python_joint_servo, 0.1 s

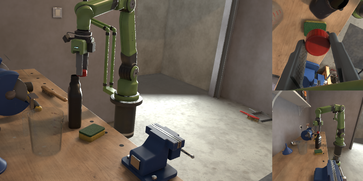R joints -20 7 97 -27 91 -136, 316 113 250, 0 -1 -100, -78 -63 0, 38. Camera 796 1043 551, -60 -73 -32, -79 61 9
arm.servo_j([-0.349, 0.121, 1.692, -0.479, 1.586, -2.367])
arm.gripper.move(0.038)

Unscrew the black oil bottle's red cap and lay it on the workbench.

arm.servo_j([-0.487, 0.214, 1.650, -0.446, 1.514, -2.114])
arm.gripper.move(0.001)
